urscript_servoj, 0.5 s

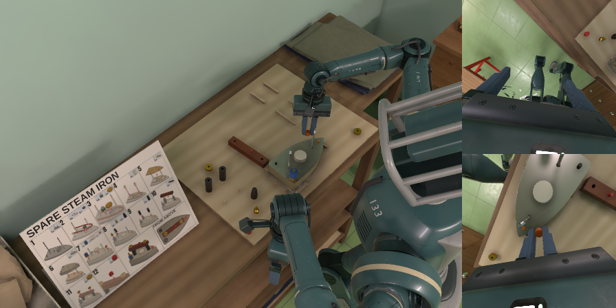R joints 86 87 -89 122 -81 83 -72, 334 -344 105, -4 19 -98, 96 27 1, 15. L joints -27 132 53 130 -50 80 -115, 299 186 266, 0 0 -100, 0 -100 0, 110. Torso joints 349. Base. Camera 245 739 1361, 18 -58 -79, -95 -31 0
servoj([1.4950, 1.5226, -1.5470, 2.1271, -1.4181, 1.4546, -1.2535]) # right
rq_move(221) # right
servoj([-0.4643, 2.3016, 0.9334, 2.2701, -0.8762, 1.3906, -2.0102]) # left
rq_move(0) # left
set_torso([0.349])
set_base([0.000, 0.000, 0.0000])

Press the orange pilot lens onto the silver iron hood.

servoj([1.4599, 1.6424, -1.5590, 2.2018, -1.4337, 1.4278, -1.3433]) # right
rq_move(254) # right
